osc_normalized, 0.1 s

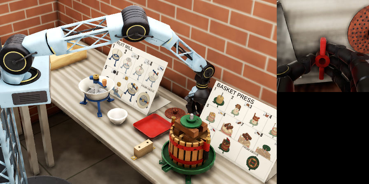R 895 31 28, 0 0 -100, -35 94 0, 27, tips 0 -27 175, 30 13 178, 0 23 178, -30 13 178. Base. Camera 278 -1556 1218, 16 83 -53, 98 -18 0

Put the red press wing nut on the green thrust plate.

[0.000, 0.000, 0.000, 0.000, 0.000, 0.000, 0.85, 0.000, 0.000, 0.000, 0.000, 0.000, 0.000, 0.000, 0.000, 0.000, 0.000, 0.000, 0.000, 0.000, 0.000, 0.000]
